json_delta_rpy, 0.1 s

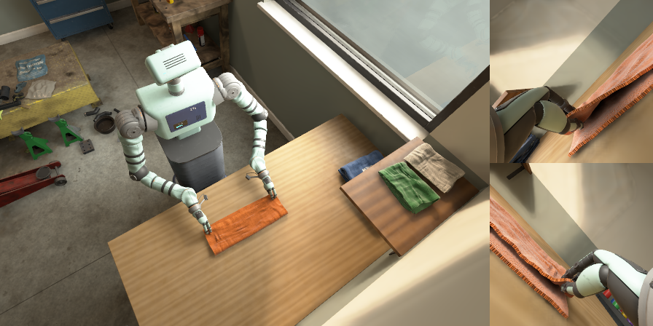R 508 -131 30, 64 1 -77, 77 1 64, 0, tips 11 31 105, 19 44 106, 1 43 106. L 512 245 30, 64 0 -76, -76 -1 -64, 0, tips 13 -30 106, 18 -45 106, 3 -42 106. Base. Camera 869 -167 1342, -41 26 -88, 49 87 3

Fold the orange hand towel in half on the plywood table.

{"right": {"position": {"x": 0.5, "y": 0.3, "z": 0.6}, "grip": 0.45, "thumb": {"thumb_x": 0.1, "thumb_y": -8.2, "thumb_z": -0.3}, "index": {"index_x": -0.2, "index_y": 6.8, "index_z": -0.5}, "middle": {"middle_x": -0.1, "middle_y": 5.8, "middle_z": -0.8}}, "left": {"position": {"x": 0.4, "y": 0.1, "z": 0.9}, "grip": 0.46, "thumb": {"thumb_x": -0.5, "thumb_y": 8.4, "thumb_z": 0.2}, "index": {"index_x": -0.2, "index_y": -6.1, "index_z": -0.8}, "middle": {"middle_x": 0.3, "middle_y": -5.1, "middle_z": -0.7}}}
